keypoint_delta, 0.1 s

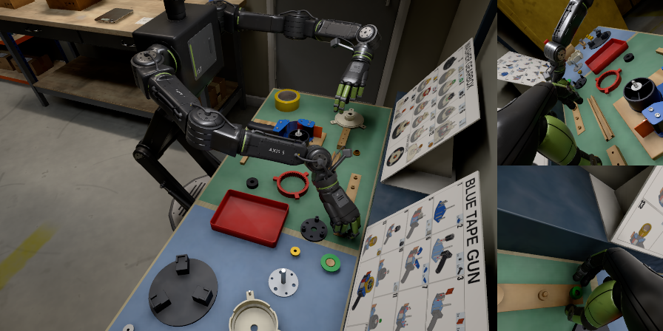R 205 778 527, -1 100 -1, 59 0 -81, 35, tips 15 22 124, 24 72 125, 6 72 125, -10 40 66, -22 39 60. L 268 630 903, -12 97 -23, 47 26 84, 83, tips 14 2 124, 24 -96 125, 6 -96 126, -10 -40 66, -22 -39 60. Base. Camera 799, -5 70 71, 100 7 0

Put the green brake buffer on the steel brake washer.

R500500500503500494495500505t500505500i500495500m500495500r500500500l500500500 L500500500t500501500i500500500m500499500r500500500l500500500 B500500500
